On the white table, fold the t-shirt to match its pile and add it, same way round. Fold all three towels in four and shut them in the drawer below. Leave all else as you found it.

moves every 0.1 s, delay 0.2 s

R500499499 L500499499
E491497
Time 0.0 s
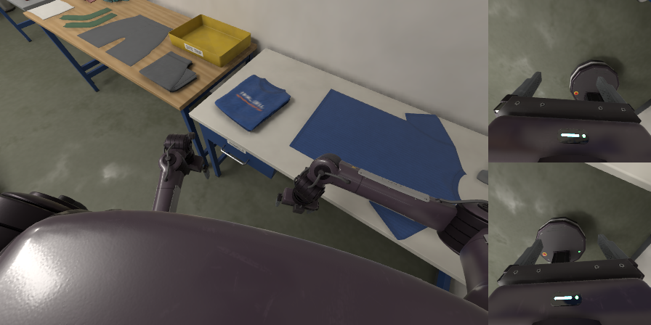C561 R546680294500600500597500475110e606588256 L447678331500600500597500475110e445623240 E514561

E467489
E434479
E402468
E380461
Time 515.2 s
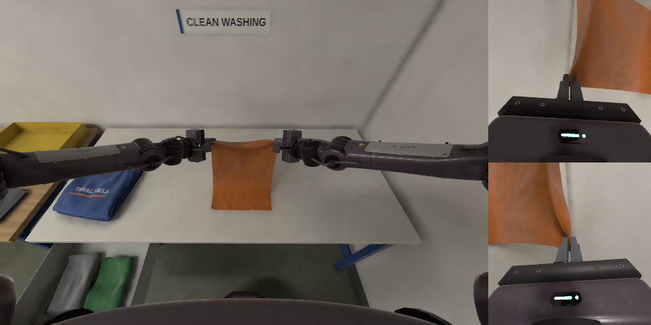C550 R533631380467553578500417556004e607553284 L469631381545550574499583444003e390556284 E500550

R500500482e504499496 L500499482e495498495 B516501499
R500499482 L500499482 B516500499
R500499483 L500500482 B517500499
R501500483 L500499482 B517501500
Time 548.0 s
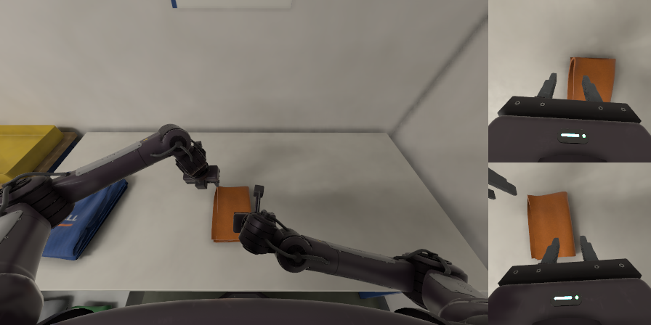C550 R511645310499584555600502499040e597610253 L468651343507596526600493499051e401580286 E500550

R545495503500500498500 L511499493500500501516e507496507
R541492512 L519505490500499504500e519495515
R538490521 L528511486500498507500e533491524
R539490524501501500500 L533513484500498509500e542488527
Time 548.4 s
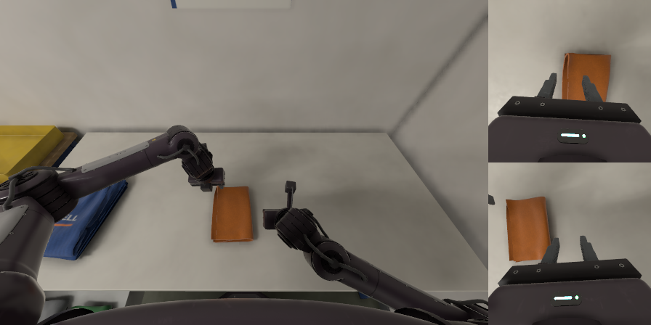C550 R530643313500584554600500500040e600612229 L474652340505597526600495500051e405578290 E500550

R541489525 L534513484500498509500e551483527
R541489525 L534512483499498509500e556480524
R540489525 L533512483499498509500e561483518
R539489525 L533513484500498509500e562494509
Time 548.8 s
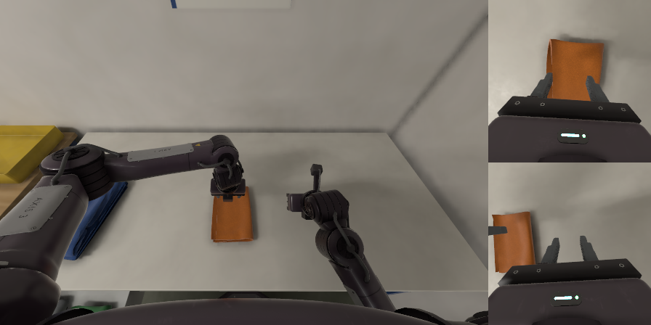C550 R548638324500584555600500500040e567624211 L489658333491596525600509503067e426571301 E500550

R536489524 L532513486500499508500e555512499
R522492516 L521508489500499505500
L507502495500500502500
hold
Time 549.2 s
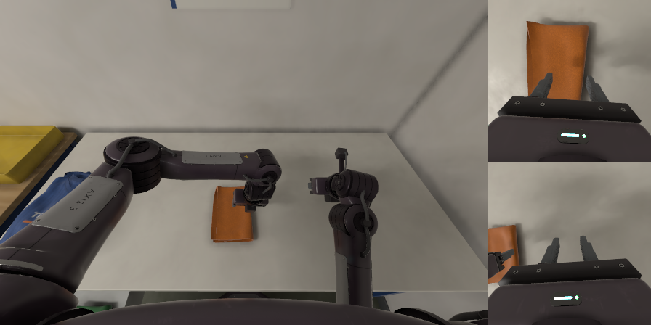C550 R564634332500584554600501499040e545626222 L501664327479595525598521505067e448572302 E500550

hold
hold
hold
hold
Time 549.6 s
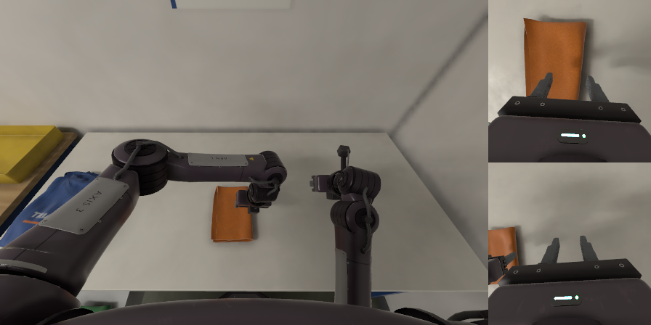C550 R564634333500584555600500499040e547626222 L501664327479594525598521504067e449572302 E500550

R497499500
R497499500
hold
hold
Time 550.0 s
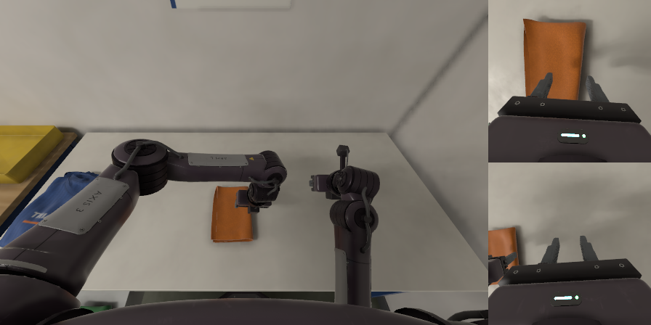C550 R563634333500584555600500499040e547627222 L501664327479595525598521504067e448572302 E500550

L499507498500499500500
R499499499 L499515498
L499519498
L499519498
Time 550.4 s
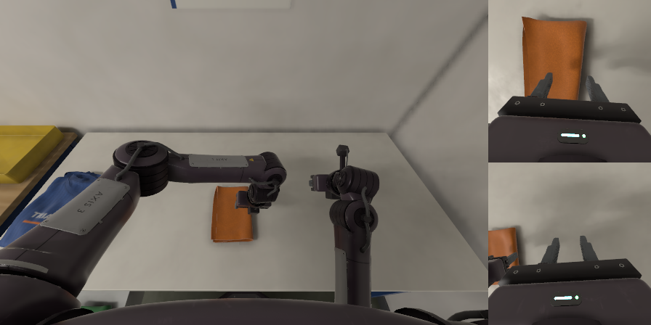C550 R563634333500584555600500499040e547627222 L501667327478594525598521505067e449574302 E500550

L500519499
L500518499
L499510499
L499502498500500500493
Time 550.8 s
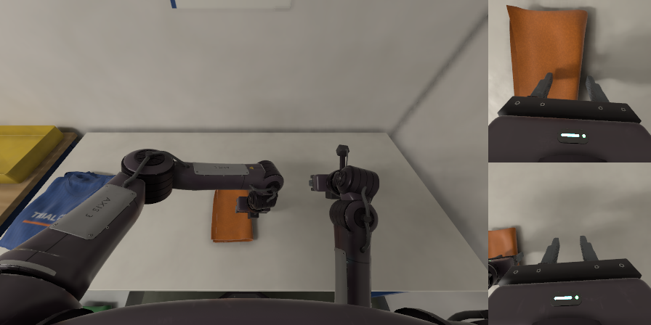C550 R563634333500584555600500499040e547627222 L501676327478594524598521505067e451578300 E500550

L497500498500500502500
L495500498500500504486
L494500498500500505500
L494500499500500505485
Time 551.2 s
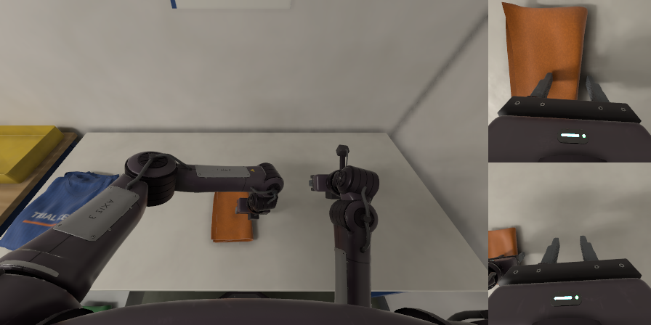C550 R563634333500584555600500499040e547627223 L501676327476594525597523505060e452579300 E500550

L494499499499500505500
L494499499499500505490
L494500499500500506490
L496499498500500507496e518496497
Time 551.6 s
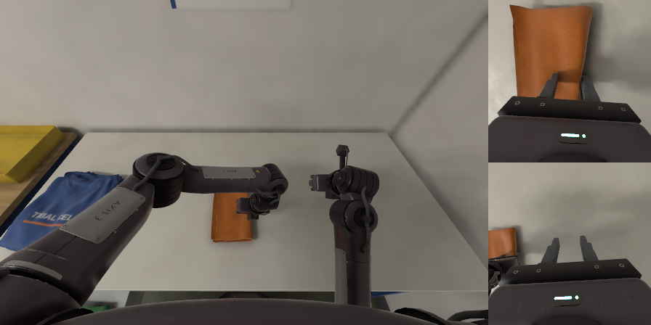C550 R563634333500584555600500499040e547627223 L499676327469592524595531505036e456579299 E500550

L496499498500500507500e523491498
L495499499500500507492e524490497
L494500499499500508500e524492494
L495499499499500507490e524494493
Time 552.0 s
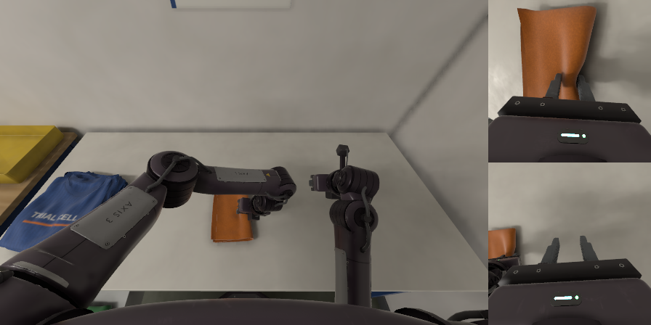C550 R563634333500584555600501499040e547627223 L497676326459588524591541505024e465576298 E500550

L496499499500500505490e515497494
L498499499500500502492e507498497
L498500499500500500492
L499500499500500500493
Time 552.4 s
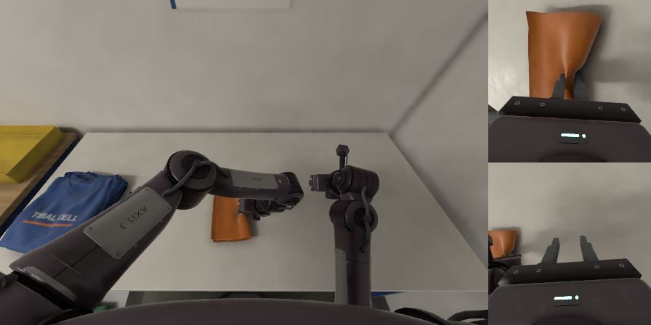C550 R563634333500584555600500499040e547627223 L495676326452585523588548505013e472574296 E500550

L499500499500500500493
L500500499500501499494
L500500499500500499494
L499500499500500500494
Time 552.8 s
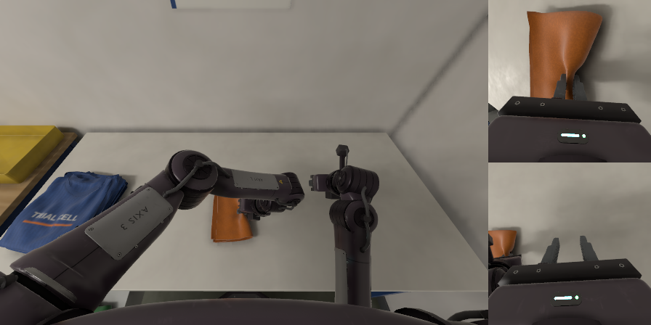C550 R563634333500584555600500499040e547627223 L496675327452585523588548504012e472574296 E500550

hold
hold
L495493499500503497500
L492486499500506495500
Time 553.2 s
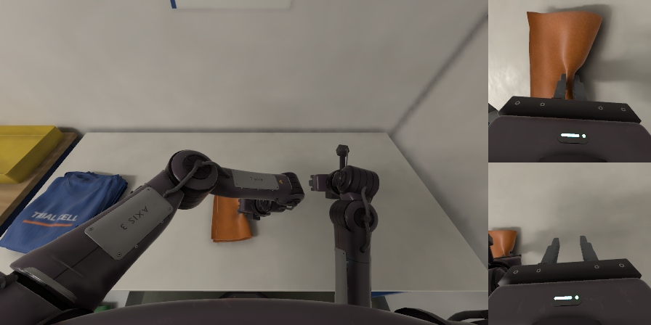C550 R563634333500584555600500499040e547627223 L496675327452585523587548505012e472574296 E500550

L489482500500506495500e469487514
L490482500500506496500e469488511
L491482499500507496500
L491480499500507496500e476481508
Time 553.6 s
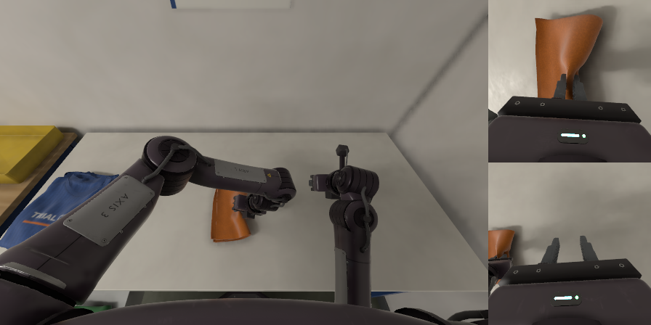C550 R563634333500584555600500499040e547627222 L492669327460588527591542497012e459568302 E500550

L490473499500506496500e475476507
L490466499500506496500e474470506
L490464498499506496500e476465504
L490464498499506497500e480462501
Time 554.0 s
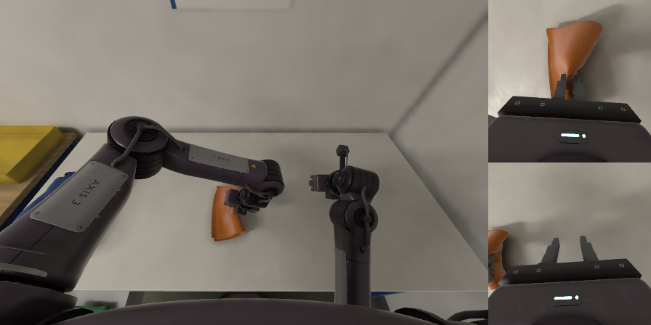C550 R563634333500584555600501499040e547627222 L488657327469590531592537488012e448557305 E500550

L490463498499506497500e482458498
Re507502503 L490463498499506496500e481455494
L490463498499506496500e477461491
L491466497499505497500e477471491
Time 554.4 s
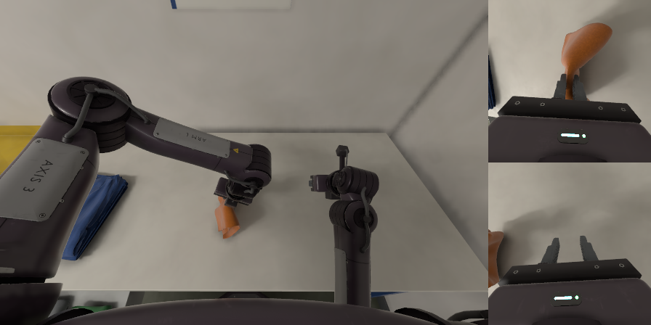C550 R563634333500584555600500499040e548627222 L484641326476591533593532480012e439539304 E500550

L494479498499503498500e487483494
L498493499e496492497
L500500499500501500500e500498499
L501499500e500501500
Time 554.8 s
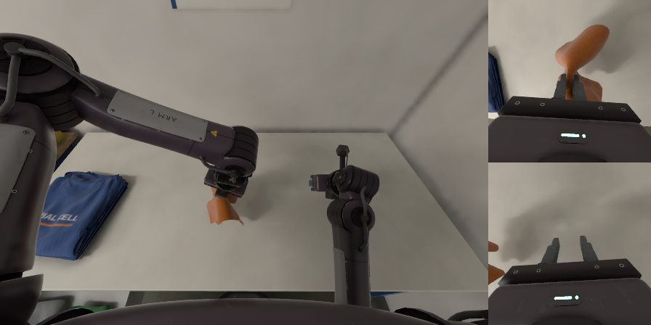C550 R563634333500584555600500499040e549627223 L482632326480592533593529475012e433529302 E500550

hold
hold
hold
hold
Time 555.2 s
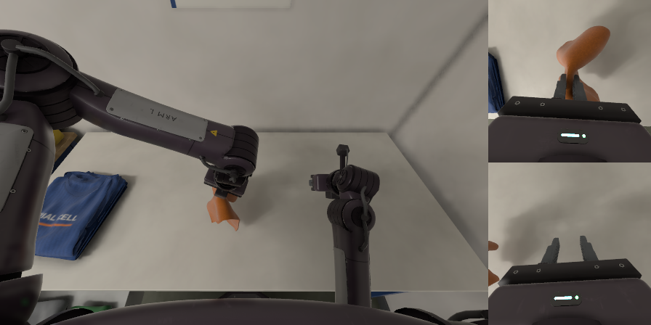C550 R563634333500584555600500499040e549627223 L482631326480592533592529475012e433529301 E500550

L499500499
L498500499
hold
hold
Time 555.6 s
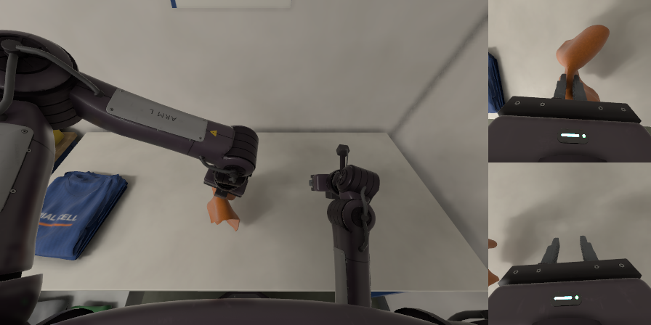C550 R563634333500584555600500499040e549627223 L481632326480592533592529475012e433529301 E500550

hold
hold
hold
hold
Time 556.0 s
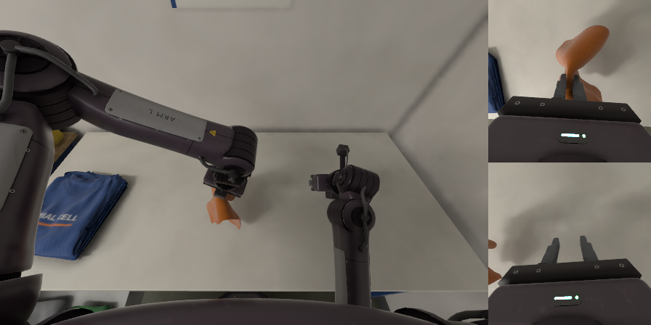C550 R563634333500584555600500499040e549627223 L481632326480592533592529475012e433529301 E500550

hold
B499501500
B495505500
B490512500
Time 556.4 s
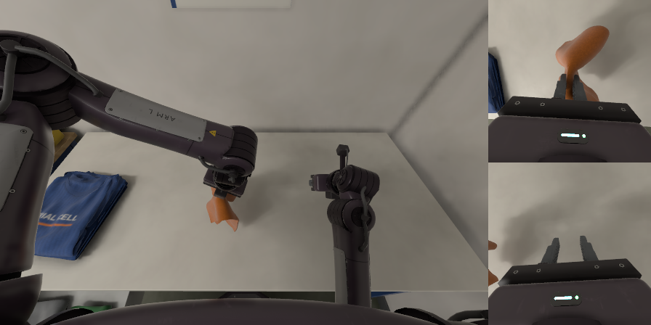C550 R563634333500584555600500499040e549627223 L481632326480592533592529475012e433529301 E500550

B485518500
B480524500
B475529500
B471533500
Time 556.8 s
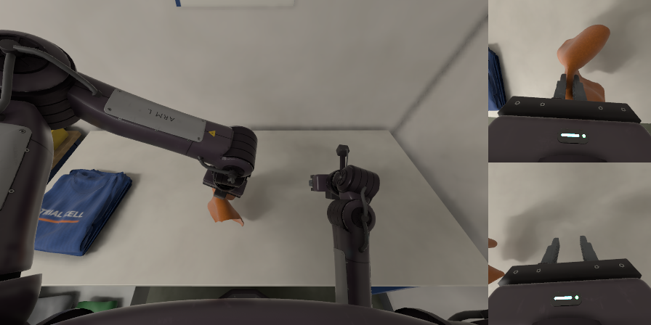C550 R562634333500584555600501499040e550627223 L481632326480592533592529475012e433529302 E500550

B468538500
B465542499
B461546499
B458548500
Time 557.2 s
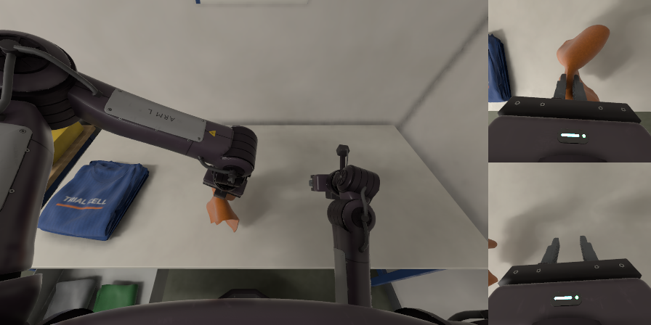C550 R563634333500584555600501499040e548627222 L481632326480592533592529475012e432529301 E500550

B457551500
B456552500
B455553500
B455553500
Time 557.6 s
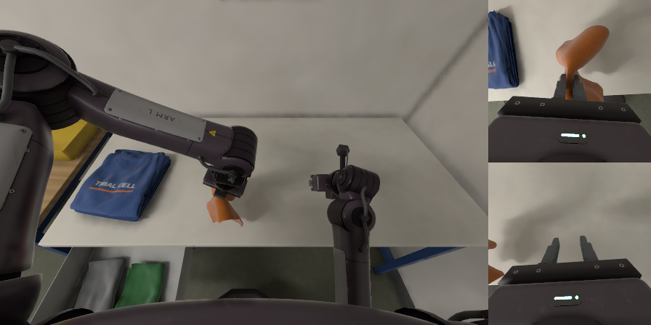C550 R563634333500584555600500499040e549627223 L481632326480592533592529475012e433529301 E500550

B455553499
B456552499
B458549500
B460547500
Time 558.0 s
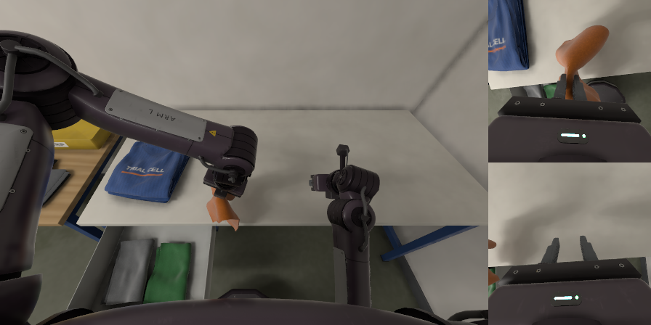C550 R563634333500584555600500499040e549627223 L481632326480592533592529475012e433529301 E500550

B462544500
B466540499
B470536500
B473531500
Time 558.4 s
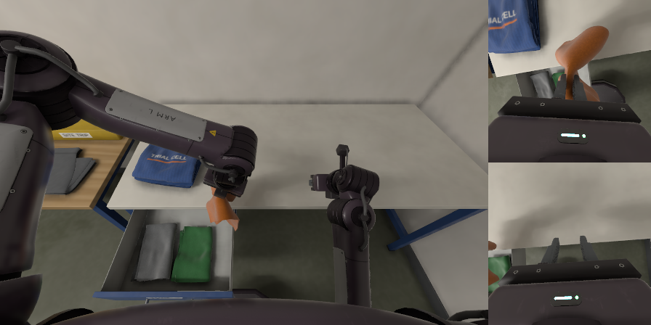C550 R563634334500584555600500499040e549627223 L481632326480592533592529475012e434529302 E500550

B477526500
B483521500
B488515500
B492509500
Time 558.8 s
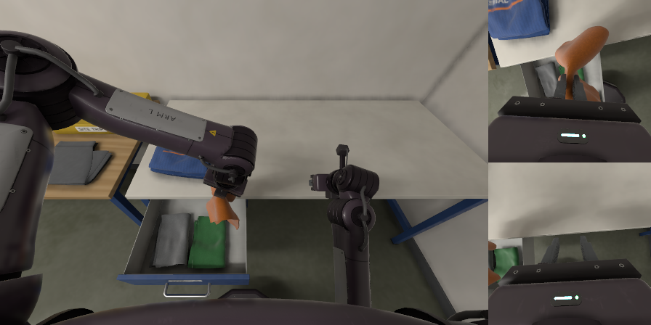C550 R563634334500584555600500499040e550627225 L481632327480592533592529475012e434530303 E500550

hold
hold
hold
hold
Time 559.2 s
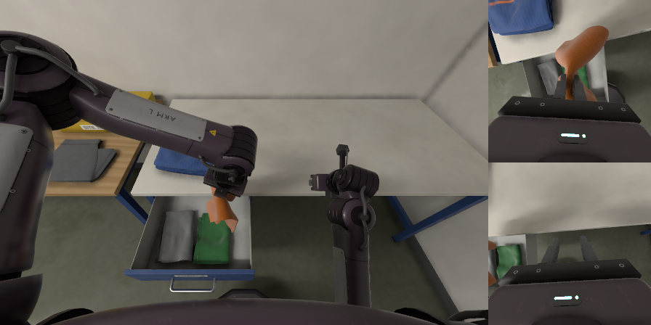C550 R563634334500584555600500499040e549627223 L481632326480592533592529475012e433529302 E500550

hold
hold
hold
hold
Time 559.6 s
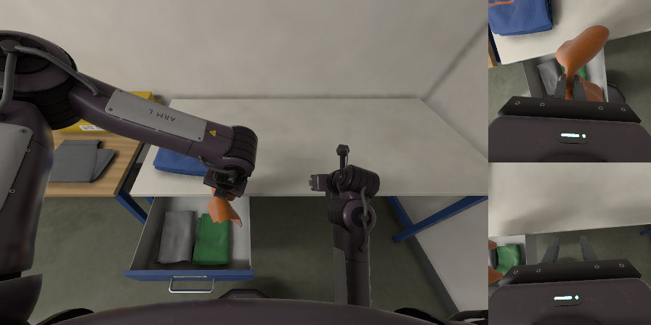C550 R563634333500584555600500499040e549627223 L481632326480592533592529475012e433529301 E500550

hold
hold
hold
hold
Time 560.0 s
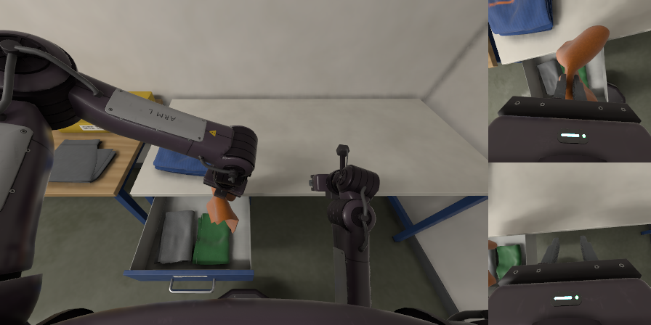C550 R563634333500584555600500499040e549627223 L481632326480592533592529475012e433529301 E500550

E502501
E517510
E542526
E567540
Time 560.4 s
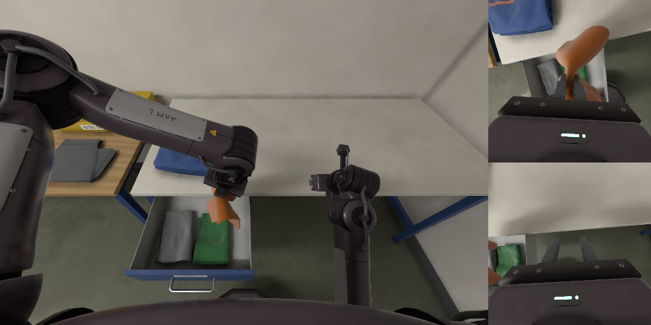C551 R565633332501584555600500497040e549626222 L483631327481592534592529473012e434529303 E501551

E574545
E559535
hold
hold
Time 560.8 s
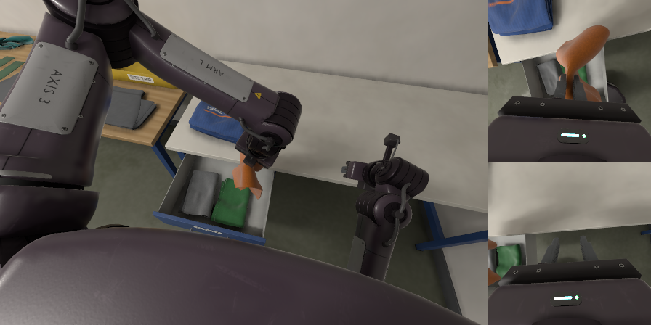C560 R592630312516584552595500470040e545623211 L512628329491592538581529449012e458525320 E517560

hold
hold
hold
hold
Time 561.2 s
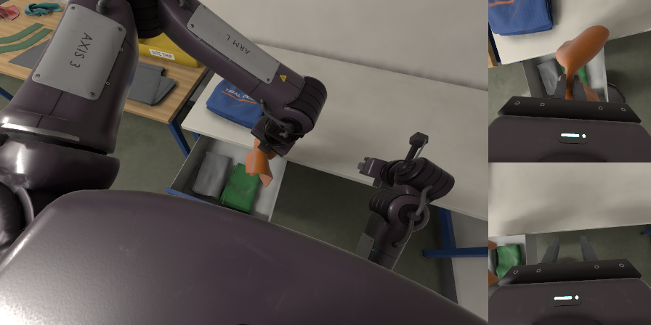C562 R596629308519584551594500465040e544622209 L517627329493592538578529444012e463525323 E520562

hold
hold
hold
hold
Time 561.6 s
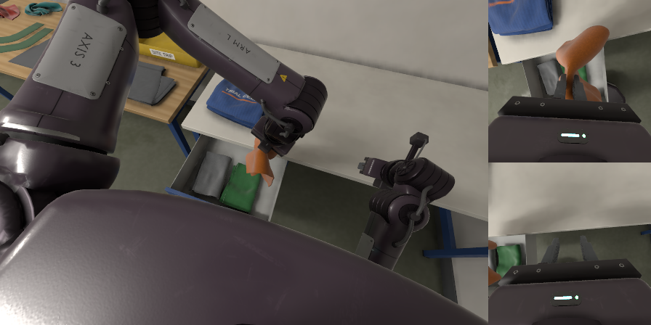C562 R596629308519584551594500465040e544622209 L517627329493592538578529444012e463525323 E520562

hold
hold
hold
hold
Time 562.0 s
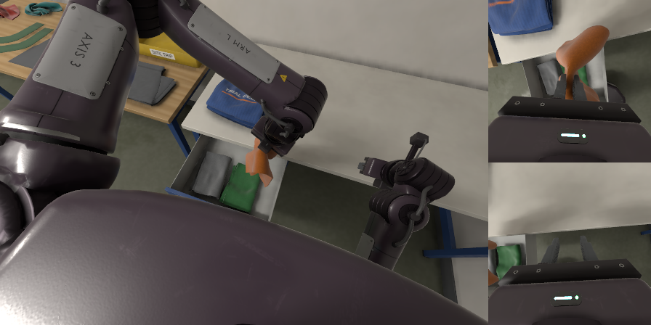C562 R596629308519584551594500465040e544622209 L517627329493592538578529444012e463525323 E520562

hold
hold
hold
L479506503499498501500
L459512508499496502500
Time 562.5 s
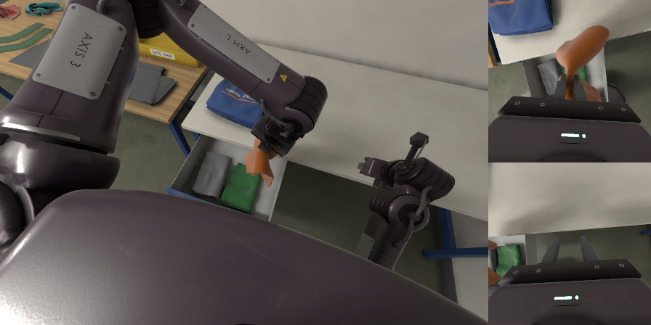C562 R596629308519584551594500465040e544622209 L516627329493592538578529445012e463525323 E520562

L450515510498495502500
L450515510498494502500e467505503
L452515509499494502500e469504501
L454514509499494502500e467506500
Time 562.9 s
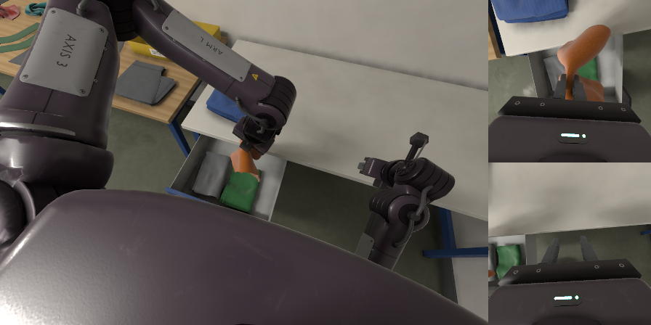C562 R596629308519584551594500465040e545622209 L498633334487593535581530450012e449527325 E520562

L453514509498494503500e466508499
L453514509498494503500
L453514510499494502500e461516495
L455515509500494502500e464520494
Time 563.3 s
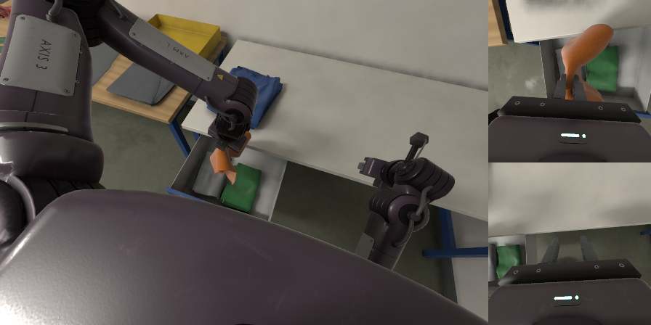C562 R596629308519584551594500465040e544622209 L477640338480593531584533456012e433530324 E520562

L466520505500495504500e478523497
L479526501500496505500e496525502
L485528500501496505500e506525505
L486529500501496505500e504527503
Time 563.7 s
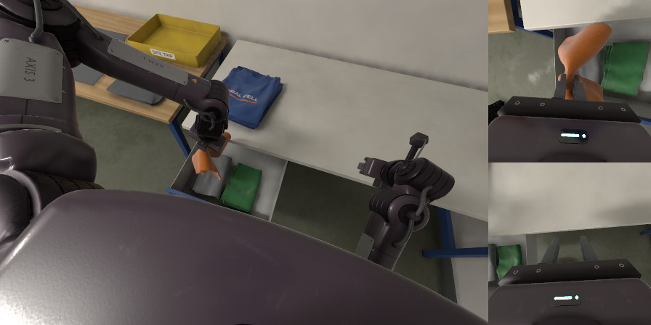C562 R596629308519584551594500465040e545622209 L461651342472592529585537463012e424540323 E520562

L485529499501496505500
L486528499502496504500e508525501
L495524498502498504500e511525502
L504519496502499504500e518523503
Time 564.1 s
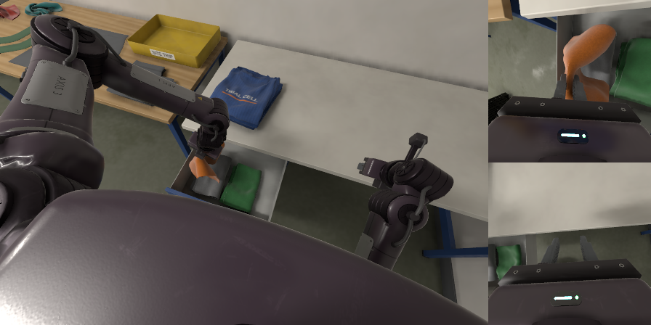C562 R596629308519584551594500465040e545622209 L455663342465589528584543467012e425551324 E520562

L508518496502499505500
L509518496502500505500
L511514495
L514510494501500502500
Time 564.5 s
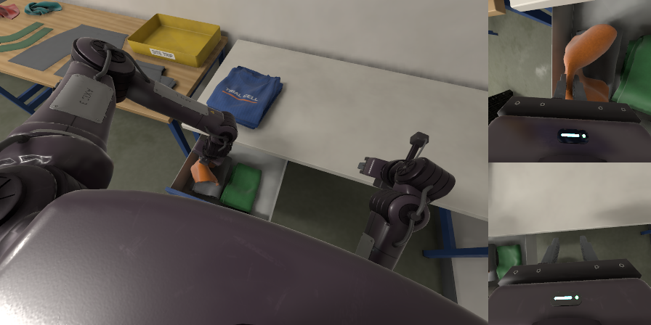C562 R596629308519584551594500465040e545622209 L458672340459586530581549469012e434560325 E520562

L515508494501499502500
L514508494501500502500
L514509494501500502500
L515509494501500502500
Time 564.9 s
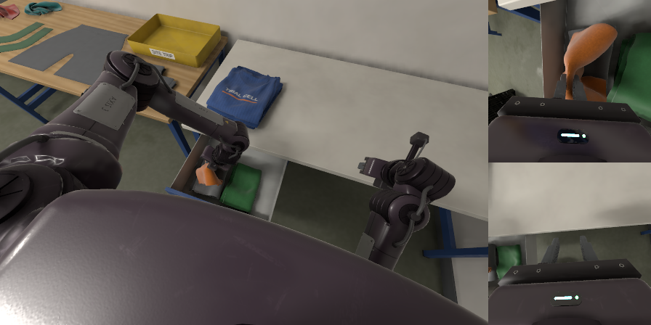C562 R596629308519584551594500465040e545622209 L464676338457585531580552470012e443565325 E520562

L515509494502500502500
L514509493
L514509494
L514509494500499500500
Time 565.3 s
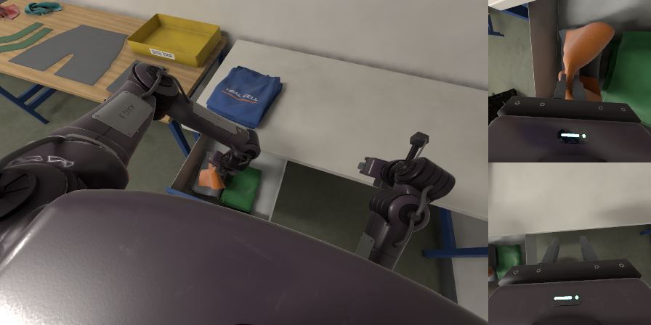C562 R596629308519584551594500465040e545622209 L470681336455583532579554470012e451571324 E520562

L514509494e516506496
L515509494500500499500
L515509494
L514509494500500499500
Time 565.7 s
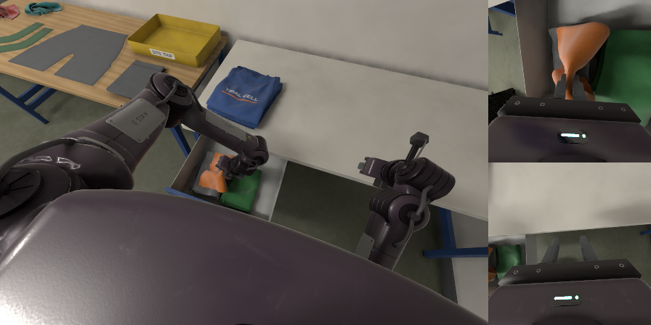C562 R596629308519584551594500465040e545622209 L477686333456584531579553471012e458574322 E520562

L514509494500500498500
L515509494500500498500
L515509493
L514508494500500499500
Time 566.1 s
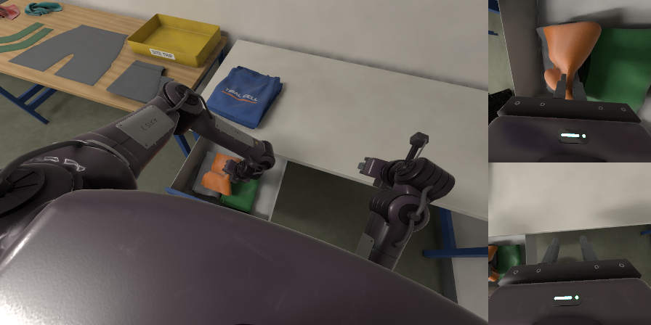C562 R596629308519584551594500465040e545622209 L483690331457585531580551470012e463578319 E520562

L508505496
L502501499500500499500
hold
hold
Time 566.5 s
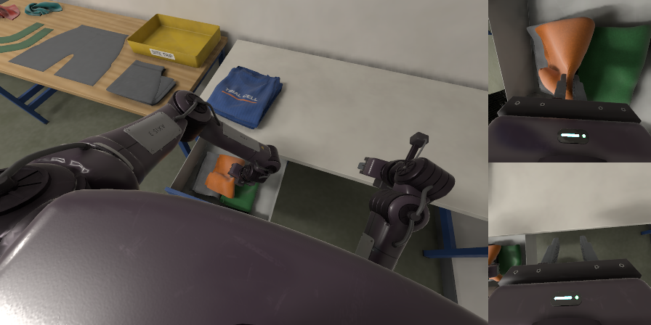C562 R596629308519584551594500465040e544622209 L487693330458585531581550470012e465581318 E520562

hold
L504503498
L508507497500499499500
L510508497
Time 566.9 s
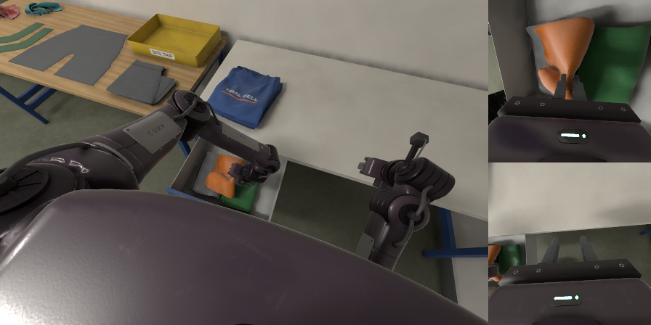C562 R596629308519584551594500465040e545622209 L488693329458586531581550470012e466581317 E520562

L509508497499500498500
L510508497e504508494
L509508498500500498500e504510493
L509509497e504511492
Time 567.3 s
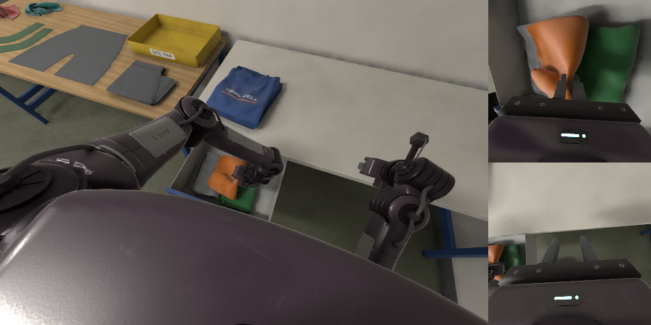C562 R596629308519584551594500465040e545622209 L492697329460587530582548469012e469584315 E520562

L510508497500500498500e504510492
L510506496499500497500e502507495
L509504497499500496500e499504498
L509503497499500496500e499504498
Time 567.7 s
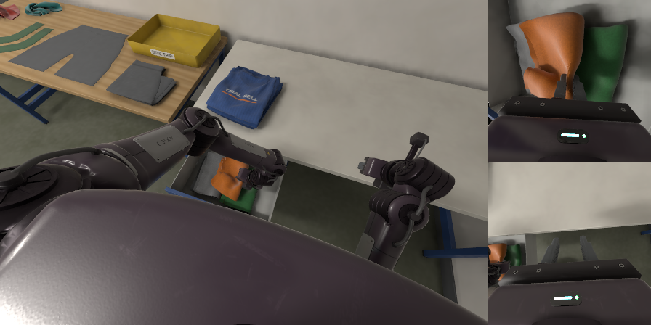C562 R596629308519584551594500465040e544622209 L497701327462588529583546469012e470588312 E520562

L509503497499500496500
L509503497499500496500
L509503496498500496500
L509503496498500496500
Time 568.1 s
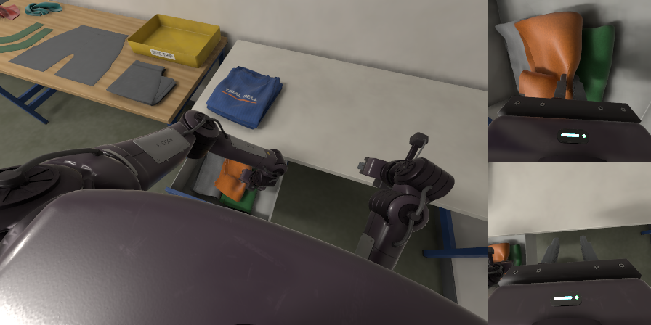C562 R596629308519584551594500465040e544622209 L501703326466590528585542468012e470589311 E520562

L508503497499500496500
L505501498
hold
hold
